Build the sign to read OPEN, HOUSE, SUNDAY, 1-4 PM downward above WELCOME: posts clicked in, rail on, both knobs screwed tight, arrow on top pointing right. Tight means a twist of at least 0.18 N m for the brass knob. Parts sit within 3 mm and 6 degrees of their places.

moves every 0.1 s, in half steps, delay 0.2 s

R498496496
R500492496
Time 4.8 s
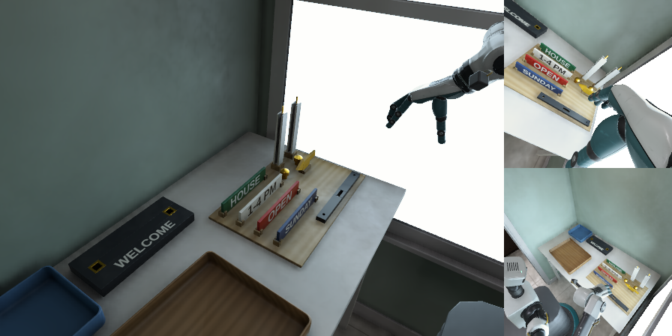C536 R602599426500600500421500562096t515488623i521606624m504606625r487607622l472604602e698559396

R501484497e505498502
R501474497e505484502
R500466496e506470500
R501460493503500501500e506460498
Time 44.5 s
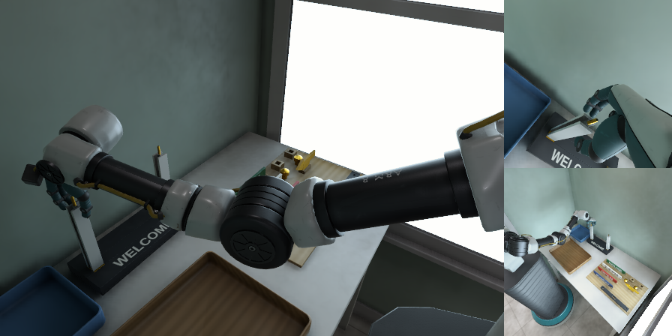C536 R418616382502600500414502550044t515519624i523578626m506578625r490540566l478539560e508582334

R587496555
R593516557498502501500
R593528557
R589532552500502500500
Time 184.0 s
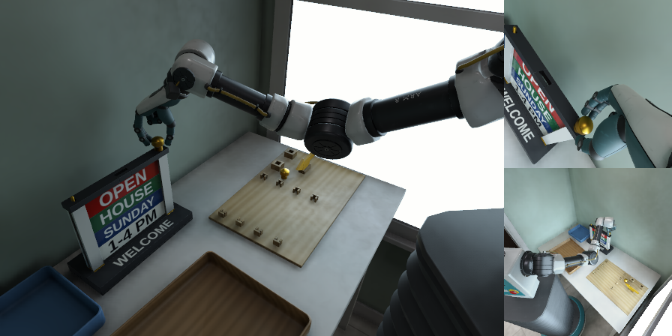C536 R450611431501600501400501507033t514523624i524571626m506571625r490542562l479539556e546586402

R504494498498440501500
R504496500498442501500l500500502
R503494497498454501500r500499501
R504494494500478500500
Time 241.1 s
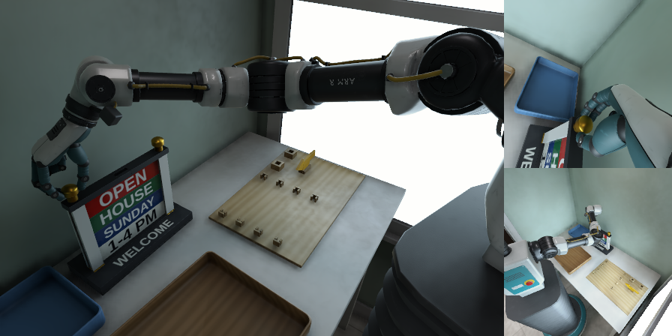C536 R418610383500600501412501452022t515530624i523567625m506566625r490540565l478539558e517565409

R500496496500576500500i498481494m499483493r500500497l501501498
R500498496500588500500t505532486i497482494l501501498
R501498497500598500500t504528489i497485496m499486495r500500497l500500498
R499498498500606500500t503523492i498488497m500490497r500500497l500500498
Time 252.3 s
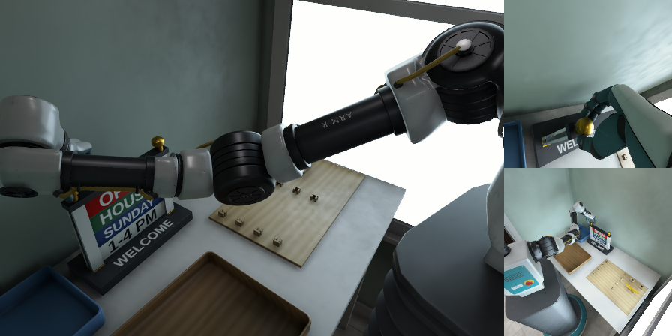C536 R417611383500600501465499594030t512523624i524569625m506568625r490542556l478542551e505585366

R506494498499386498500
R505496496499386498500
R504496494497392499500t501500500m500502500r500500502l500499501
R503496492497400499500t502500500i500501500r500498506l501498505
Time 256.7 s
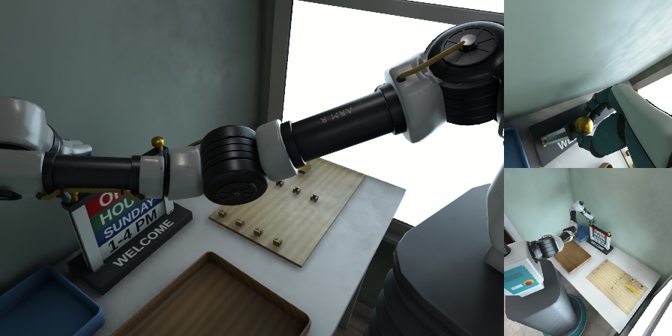C536 R417611383500600501497499600022t514528624i523565625m506564625r490543557l478541551e498577357

R502498499497444499500t499496500i500505500m500505500
R504498500499422498500t500496500m500504500
R507496501500406500500
R504494500498396501500m500502500
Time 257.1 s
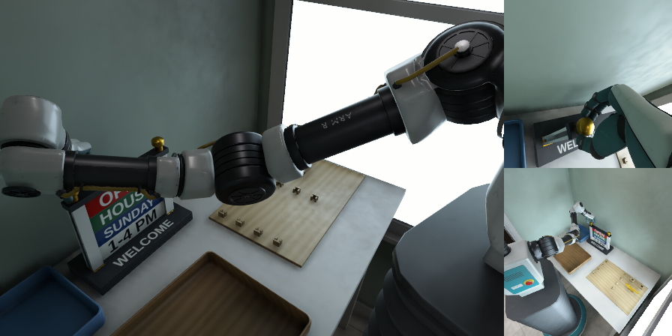C536 R417611383500600500468500595030t513524624i524569625m506568625r490543557l478541551e502583363

R504494498498390501500t501500500r500499504l500499503
R503496497497388499500
R504496494497394499500t501500500l501497504
R502494495498404501500t501500500r500497504l501499505
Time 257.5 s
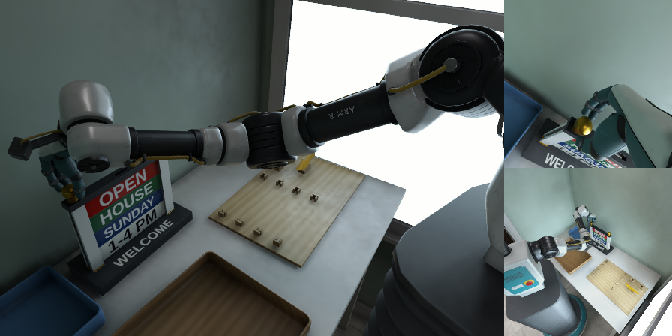C536 R418611383500600501407500536033t514522624i524571625m506571625r490542559l478540554e517582397

R501494497498414501500r500498504
R500492500498422501500
R498494501497430499500r500500502l500500502
R498494501497434499500
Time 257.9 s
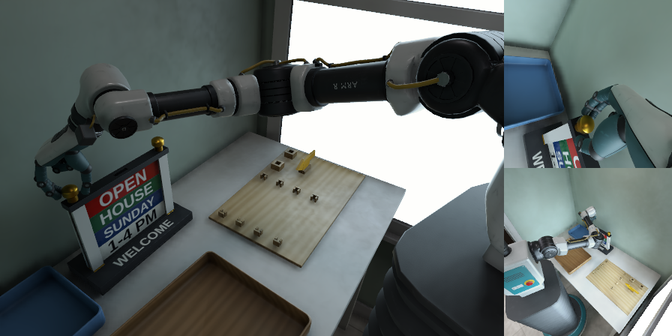C536 R418611382500600501404501471033t515522624i524571625m506571625r490539564l479539558e519566410

R502496499498434501500r500501502
R502496499498436501500
R502496499500438500500
R504496494500448500500
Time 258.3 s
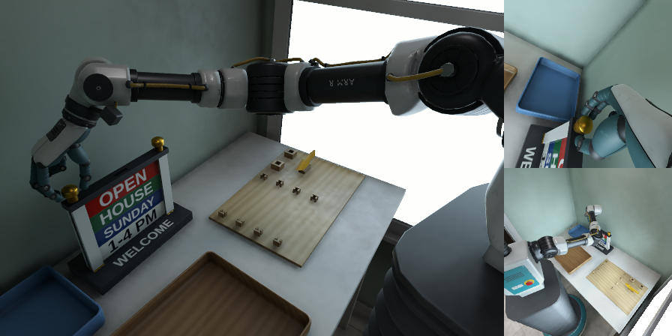C536 R417611383500600500425500434033t515522624i524571625m506571625r490540566l479539560e515567406

R507496495501474502500
R506496498501492502500
hold
R506496500
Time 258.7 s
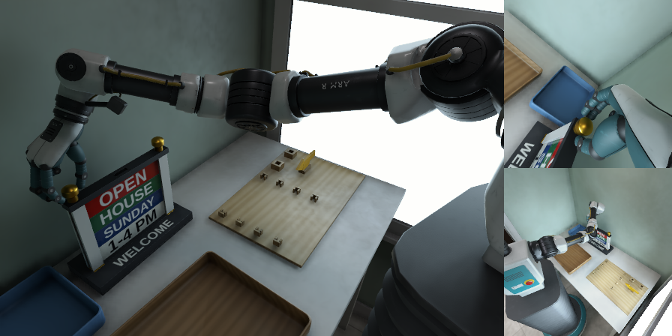C536 R417611382500600500447500415033t515522624i524571625m506571625r490540566l479539560e507568395

hold
hold
R504496498500506500500t500505500i500497500m500495500
R504496500500516500500
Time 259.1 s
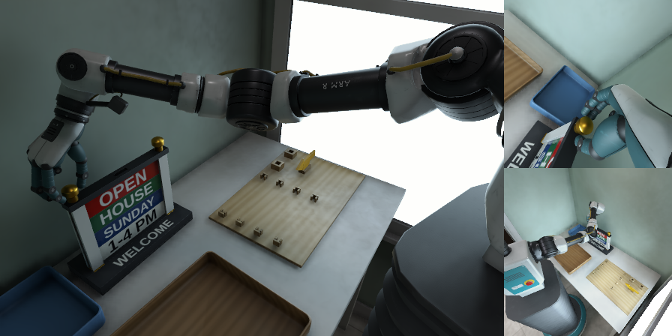C536 R417611383500600500447500415033t515522624i524571625m506571625r490540566l479539560e507568395

R505496502502538499500i500497500
R504496500502558499500t500501500i500497500m500497500
R506496500500566500500t501507499m500497499
R506496498498566501500t503525492i498489497m500488495r500500497l500500498
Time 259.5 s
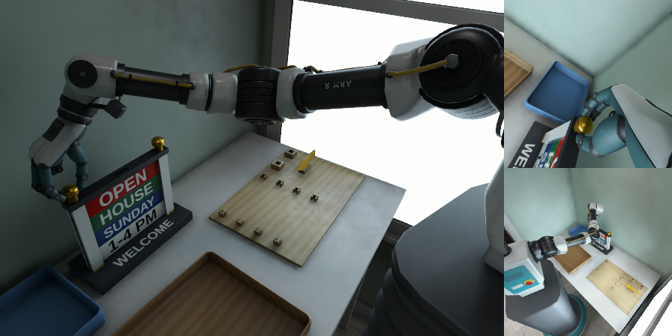C536 R417611383501600501427501432026t515526624i524568625m506566625r490540566l479539560e513568404

R503496497498568501500t505540481i497481493m499480490l501500497
R503496497501568502500t506540479i497479492m499478489r500500497
R501496497501572502500t505537482i498480493m499479490r500500497l501501497
R501496497500586500500t504534485i498482494m499480492r500500497
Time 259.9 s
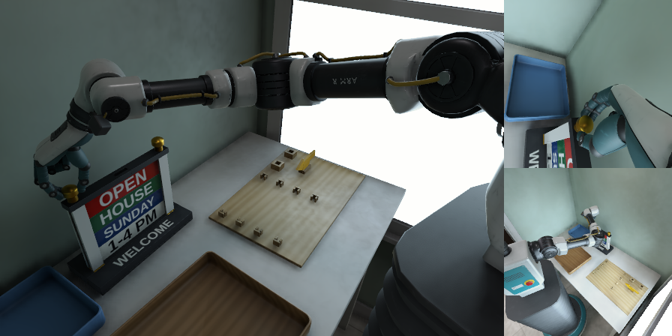C536 R418611383500600500403500475020t515530623i523566625m506566625r490540563l479539557e519566410

R501498497500596500500t503529488i498485495m499484493r500500497l500500498
R500498500500606500500t503523492i497489497m499487495r500500497l500500498
R500498500500612500500t502517495i498492498m500491497l500500498
R500498500501614497500t501512497i498495499m500494498r500501497l500501498
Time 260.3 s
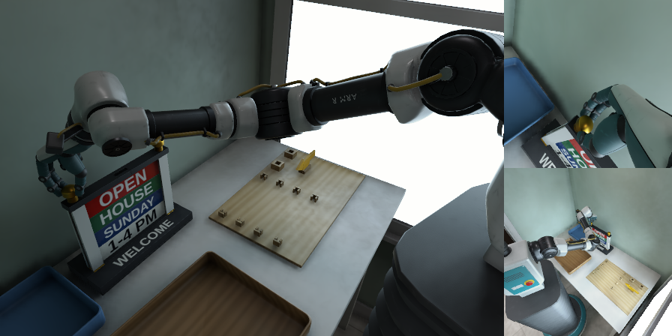C536 R418611383500600500409500541021t515529624i525566625m506564625r490540560l479540554e516582395

R502498499501610497500t501510498i499497500m500496499l500501498
R503498497501598497500t502508498i499499500m500498499
R503498497502586499500t502507499i499500500m500499500r500501499l500501499
R504498498502568499500t503505499i500501500m500499500r499501500
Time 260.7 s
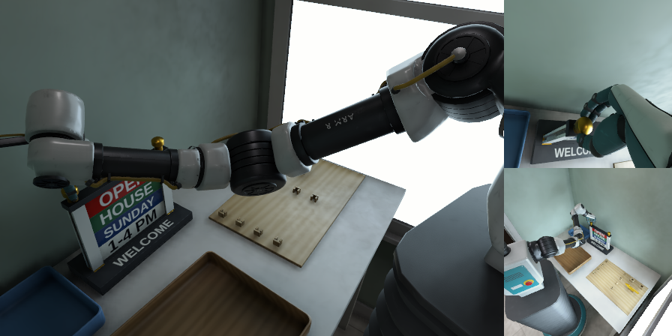C536 R417611383500600499466501594023t513527624i524565625m506564625r490541557l478541552e504585367

R504498498501538497500t504508498i500500499r500501501l500500501
R504498498499514498500t504510498i500498500m500497499
R504498498t504511497i500497499m500496498r500501500l501500500
R504498498t505516496i499494499m500493497
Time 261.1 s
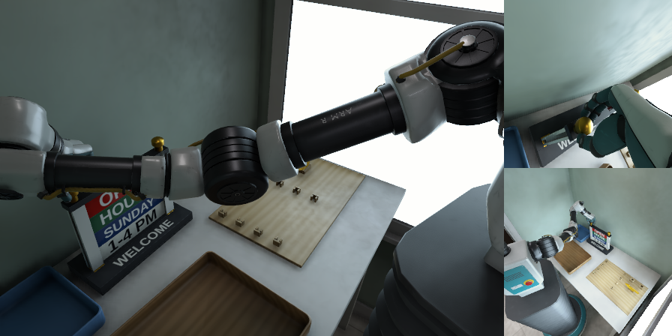C536 R417611383500600500498500600023t513527624i523566625m506565626r490542558l478541552e499577357

R504498498499498498500t503512497i499496499m500495498
R504498498499492498500t501503500i500499500m500499500l499500500
R504498498499478498500t500498500i500502500m500502500r500499500
R502498499498452501500t500496500i500505500m500504500
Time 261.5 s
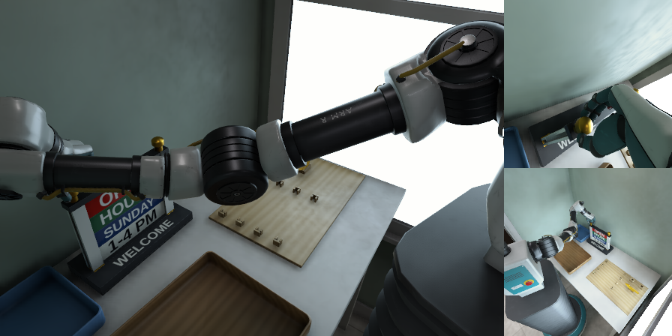C536 R417611383500600500496500600023t513527624i523565625m506564625r490543557l478541552e499578357

R504498498498428501500t500496500i500505500m500505500
R504498500499412498500i500503500
R504496500499398498500m500504500r500500501l501500501
R504496498500390500500t501499500r500500503l500500503
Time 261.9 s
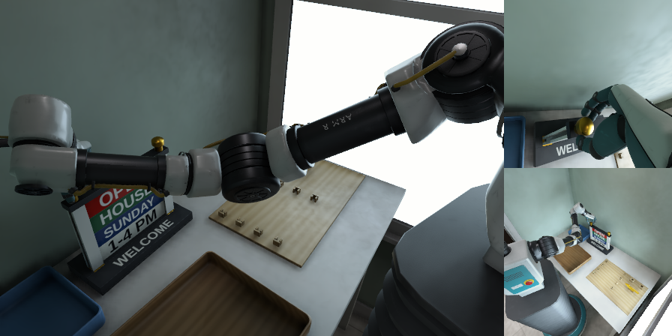C536 R417611383500600500450500587032t513523624i523570625m506569625r490542557l477541552e507587372

R505494496498386501500t501500500i500501500r500499504l501498505
R505494496497390499500l500499503
R503494497497400499500t501500500r500500502
R501494497497410499500r500500502l501500502
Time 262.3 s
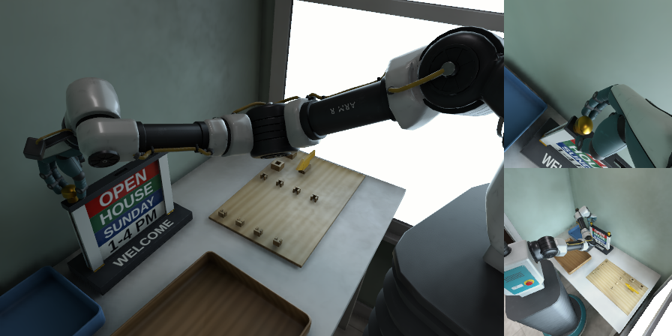C536 R418611383500600501403500523034t514522624i523571625m506572625r490541561l478540556e518578401

R499494498496420502500l501500502
R500494500496428502500r500500502
R501496502498432501500r500500502l500500501
R500494500498434501500r500500502
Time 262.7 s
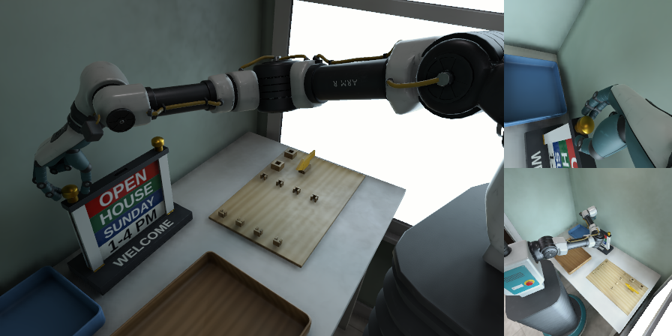C536 R418611382500600501405501469034t515522624i523571625m506572625r490541563l479540558e519567410

R502496499500436500500l500499501
R502496499500436500500r500499501
R503498497500444500500
R504496494500466500500r500500501
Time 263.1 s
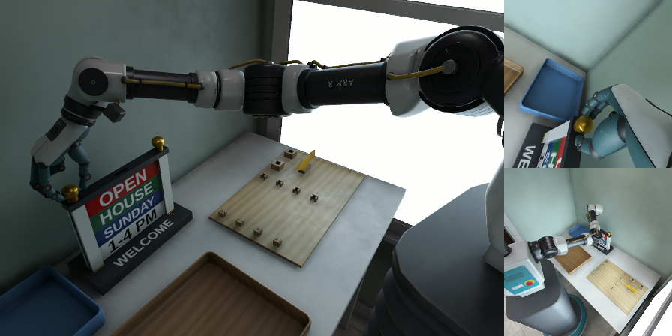C536 R417611383500600500434500424034t515522624i523571625m506572625r490540565l478539559e511568401

R505496496500488500500
hold
hold
hold
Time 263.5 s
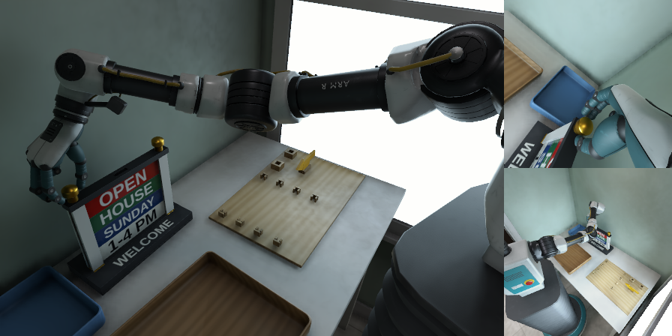C536 R417611382500600499447500415034t515522624i523571625m506572625r490540566l478539559e507568395

R504496500501506502500t500503500i500499500m500498500
R504496500503516501500t500505500i500496500m500495500
R504496500502536499500t500505500
R504496500500556500500t500504500i500496500m500495500
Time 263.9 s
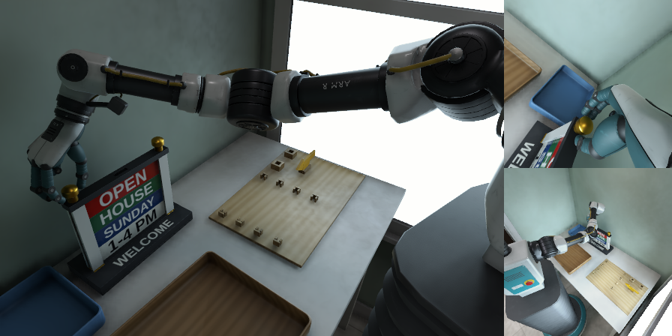C536 R417611383500600500444500417032t515524624i523571625m506571625r490540566l478539559e507568396

R506496500500568500500i501500500m500499500
R506496498500570500500t502521493i499491497m500491496r500500498l501500499
R503496497498568501500t504536484i497482494m499483492r500500497l501500497
R502496495499568503500t505538481i497480493m499481491
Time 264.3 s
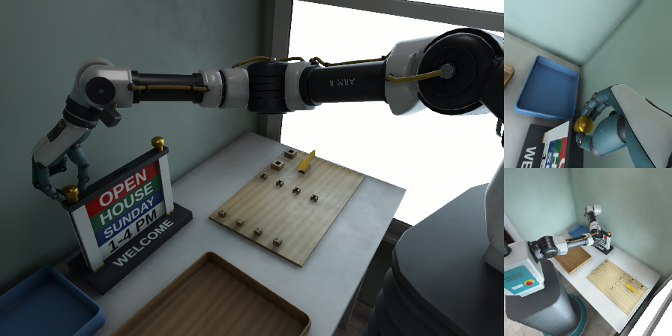C536 R418611383501600501412501452023t515529624i524568625m506567625r490540566l478539559e517566409

R500496496501574502500t505536483i497480493m499481492r500500497
R501496497500584500500t505534485i498481494m500482493r500500497l501501498
R499496498500594500500t505531487i498483495m500485494l501501498
R497498499500604500500t504526490i498486496m501488495r500500497l500501498
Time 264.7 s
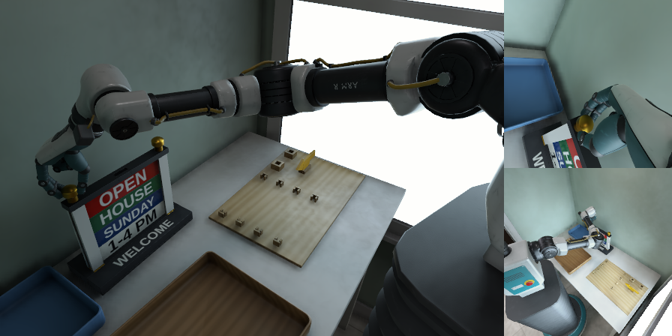C536 R418611383500600500400500505020t514531624i524567625m505565625r490540562l479539556e519573407

R499498498500612500500t503520493i498491497m501492496r500500497l500500498
R499498498501614497500t502515495i498494498m501496498l500500498
R499498498501610497500t502511497i498496499m500498499r500501497l500501498
R501498497502598499500t502509498i498498500m500499500l500501498
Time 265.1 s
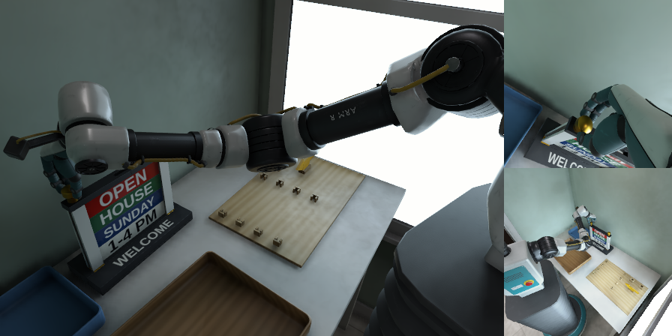C536 R418611383500600499434500575021t514528624i524565625m506564624r491540559l479540553e511587380

R501498497502586499500t504513497i499497499
R503498497501570497500t505520494i499494498m500495498r499501499l500501499
R503496497501540497500t506523493i499493498m500494497
Rt507524492i499492498m500492497r499501499
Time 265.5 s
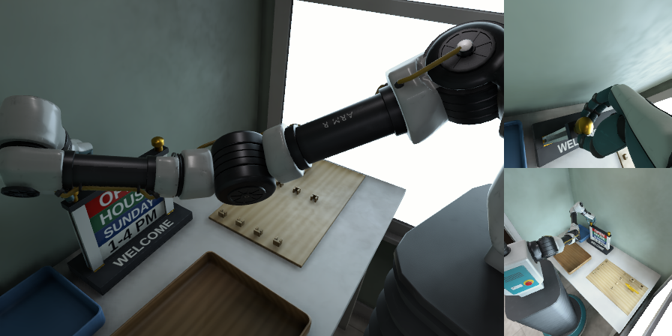C536 R417611383499600500486500599023t512527624i523565625m506564625r491541557l479541551e502582362

Rt508527491i499490497m500490496r500502499
Ri499489497
Rt505518495i499493498m500494498r500501500
R502496499500494500500t501504499i499499500m500499500r500499500
